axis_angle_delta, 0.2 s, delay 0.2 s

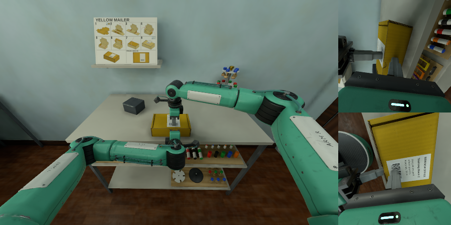R 632 -27 877, 1 0 -100, 100 -1 1, 0. L 586 -28 840, 93 -1 -38, -38 -1 -93, 0. Base. Head 0 35. Camera 143 0 1298, 82 0 -58, 0 -100 0

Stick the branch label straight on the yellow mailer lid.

right position: 0.8 -0.7 3.2; rotation: 0.02 1.00 -0.04 0.7; gripper: 2.7
left position: -0.1 0.1 0.1; rotation: 0.01 -1.00 0.00 0.4; gripper: 2.3
base: 0.0 0.0 0.0
head: -0.2 0.1
